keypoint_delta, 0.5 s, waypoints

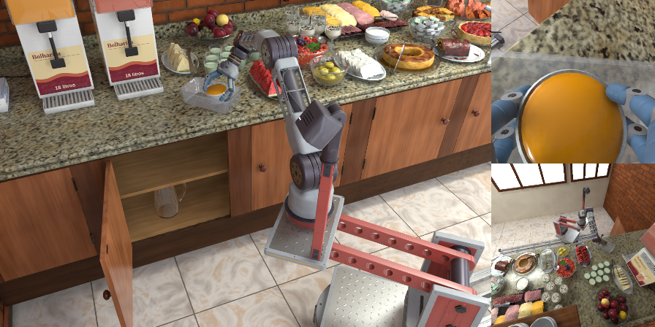R -139 941 1692, -52 75 -41, -82 -29 50, 69, tips 18 -44 147, 18 41 146, -18 49 147, -18 -54 147. Base. Camera 1883, 0 62 79, 100 1 0

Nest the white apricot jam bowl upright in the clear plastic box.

R500512500503501498496498503t500499500i500501500m500501500r500499500 B500500500
